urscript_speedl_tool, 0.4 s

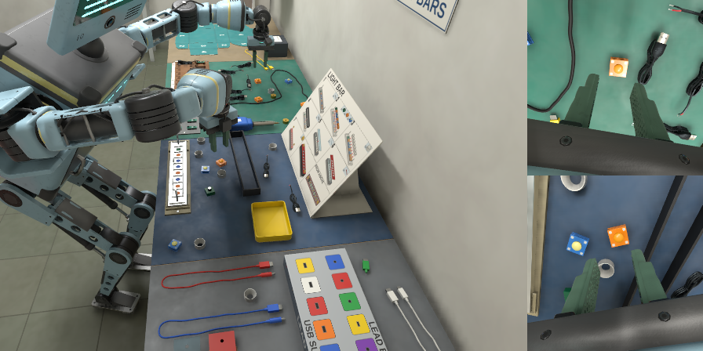R -112 685 921, -1 100 -1, 76 1 65, 36. L 12 680 1530, 0 100 0, -99 0 -16, 36. Base. Camera 770, 3 66 75, 100 -4 0

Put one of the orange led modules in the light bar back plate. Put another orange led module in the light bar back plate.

speedl(in_tool([0.007, 0.009, 0.048, 0.00, 0.00, 0.00]), a=5) # right
rq_move(172) # right
speedl(in_tool([-0.006, 0.009, 0.053, 0.00, 0.00, -0.11]), a=5) # left
rq_move(172) # left
set_base([0.000, 0.000, 0.000])
